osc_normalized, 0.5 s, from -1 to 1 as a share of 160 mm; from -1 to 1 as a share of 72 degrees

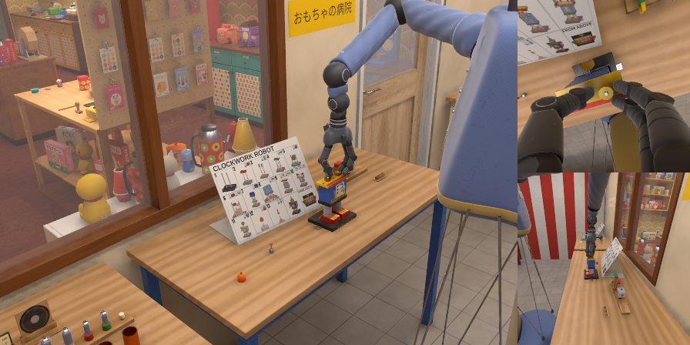R 575 -263 199, 1 0 -100, -66 -76 0, 30, tips 0 -27 176, 15 25 178, -15 25 178. Base. Camera 20 1373 1000, 43 -80 -42, -89 -46 -5

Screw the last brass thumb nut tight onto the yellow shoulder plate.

[-0.014, 0.004, -0.001, -0.006, -0.001, 0.703, 0.60, 0.000, 0.000, 0.000, 0.000, 0.000, 0.000, 0.000, 0.000, 0.000, 0.000, 0.000, 0.000]
